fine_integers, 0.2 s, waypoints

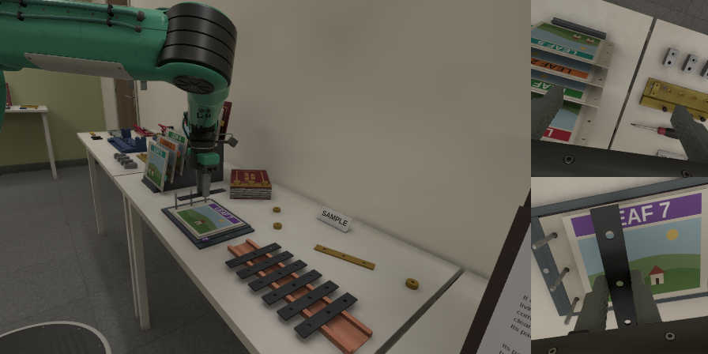R 528 -267 89, 0 -1 -100, -11 -99 1, 23. L 543 198 363, 0 0 -100, 0 100 0, 110. Base. Camera 97 -930 395, 69 66 -31, 71 -71 6
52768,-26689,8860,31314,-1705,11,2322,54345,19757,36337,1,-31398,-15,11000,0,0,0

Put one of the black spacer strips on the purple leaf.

53112,-23108,8865,31347,-1712,121,7,54351,19784,36315,0,-31407,-16,11000,7,6,5
